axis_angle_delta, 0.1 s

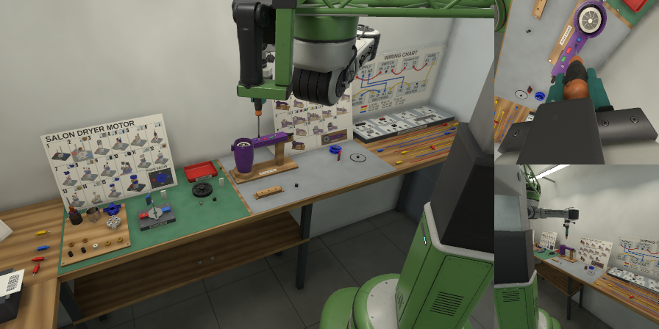R 577 -340 334, 0 0 -100, 99 -12 0, 33. Base. Camera 268 768 793, 26 -79 -55, -96 -29 -3

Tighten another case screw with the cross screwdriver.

position: -0.3 0.1 -0.2; rotation: -0.01 -0.02 -1.00 30.0; gripper: 2.4
base: 0.0 0.0 0.0
